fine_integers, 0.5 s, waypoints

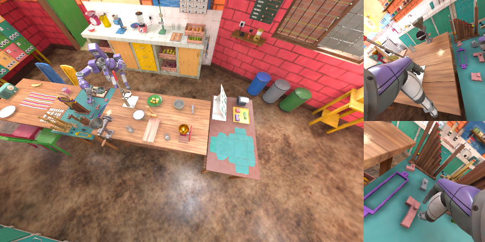R 731 -311 833, 0 0 -100, 84 -55 -1, 14, tips 15 27 125, 15 67 126, 6 43 75, -10 40 66. L 580 49 1094, 0 0 -100, -100 0 0, 96, tips 15 12 123, 21 -106 124, 4 -106 125, -13 -107 122. Base. Camera 2149 584 2298, -44 14 -89, 33 94 -1
73057,-31145,83313,-27608,-14886,19,1357,1458,2677,12471,1509,6735,12558,640,4333,7457,-1010,4017,6590,57984,4928,109400,22209,-22214,11,9600,1507,1200,12308,2107,-10566,12423,399,-10621,12530,-1252,-10689,12154,0,0,0

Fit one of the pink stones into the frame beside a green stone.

74373,-31052,82453,-27832,-14598,29,1363,1472,2676,12472,1446,6757,12556,634,4324,7457,-1013,3973,6625,57940,4883,109418,22193,-22208,9,9600,1507,1200,12308,2107,-10566,12423,399,-10621,12529,-1252,-10689,12154,0,0,-1
